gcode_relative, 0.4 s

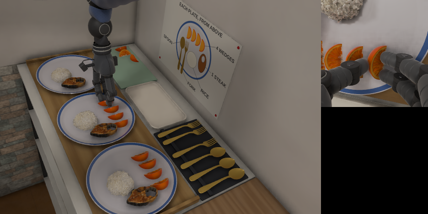R 657 -322 39, -10 -19 -98, 44 87 -22, 15, tips 0 -20 177, 15 18 178, -15 18 178. Base. Camera -2 -874 771, 67 34 -66, 54 -84 12

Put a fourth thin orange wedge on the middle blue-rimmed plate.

G91 G1 X0.2 Y0.3 Z0.6 A0.0 B0.0 C0.0 S25.2
M100 (thumb) 0.0 -5.9 0.3
M100 (index) 0.0 5.5 0.2
M100 (middle) 0.0 6.5 0.1
